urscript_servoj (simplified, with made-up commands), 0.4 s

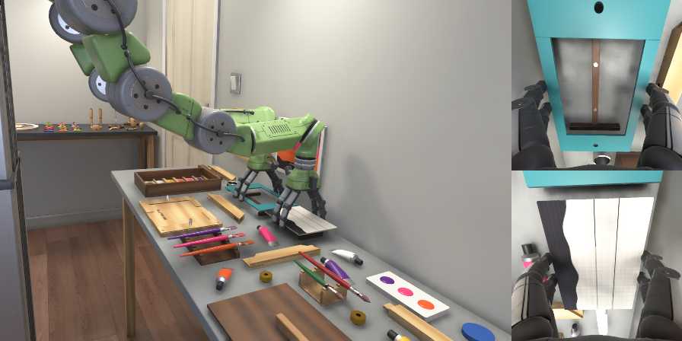R joints -7 25 26 43 38 -116 46, 615 -136 38, 0 0 -100, 100 -1 0, 125, tips 18 -70 147, 18 71 147, -18 71 147, -18 -70 147. L joints -11 27 29 37 36 -112 47, 616 94 36, 0 0 -100, -100 1 0, 126, tips 18 78 144, 18 -78 144, -18 -78 144, -18 78 144. Torso joints 744. Base. Camera -1 -916 419, 49 84 -25, 87 -49 7
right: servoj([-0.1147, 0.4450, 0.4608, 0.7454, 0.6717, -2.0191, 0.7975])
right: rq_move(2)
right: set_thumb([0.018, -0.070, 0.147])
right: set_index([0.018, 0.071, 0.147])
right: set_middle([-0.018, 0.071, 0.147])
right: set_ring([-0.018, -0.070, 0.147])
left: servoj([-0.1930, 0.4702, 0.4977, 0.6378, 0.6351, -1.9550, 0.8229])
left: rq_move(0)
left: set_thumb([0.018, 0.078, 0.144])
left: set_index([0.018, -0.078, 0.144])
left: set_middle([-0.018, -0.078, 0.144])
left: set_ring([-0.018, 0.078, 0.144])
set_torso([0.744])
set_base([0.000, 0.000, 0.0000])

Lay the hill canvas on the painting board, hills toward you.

right: servoj([-0.1143, 0.4322, 0.4982, 0.7508, 0.6982, -2.0674, 0.8231])
right: rq_move(32)
right: set_thumb([0.018, -0.058, 0.150])
right: set_index([0.018, 0.051, 0.152])
right: set_middle([-0.018, 0.051, 0.152])
right: set_ring([-0.018, -0.051, 0.152])
left: servoj([-0.1935, 0.4547, 0.5384, 0.6434, 0.6608, -2.0022, 0.8483])
left: rq_move(3)
left: set_thumb([0.018, 0.069, 0.147])
left: set_index([0.018, -0.065, 0.149])
left: set_middle([-0.018, -0.064, 0.149])
left: set_ring([-0.018, 0.063, 0.148])
